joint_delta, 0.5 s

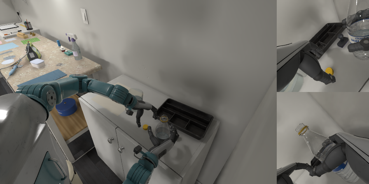R joints 40 -16 -51 65 -163 5 -94, 522 276 112, 0 100 0, 100 0 0, 86, tips 15 -4 124, 21 97 126, 4 98 125. L joints 12 67 -9 130 34 -77 74, 467 366 66, 13 -15 -98, -87 -49 -4, 80, tips 15 1 124, 21 -94 125, 4 -94 125. Torso joints 240. Camera 426 -170 655, 0 80 -60, 100 -3 -3

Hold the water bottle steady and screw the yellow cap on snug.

R500500499500501500500501t500500501i500500500m500500500 L628459394470479365443501t500500500i500500500m500500500
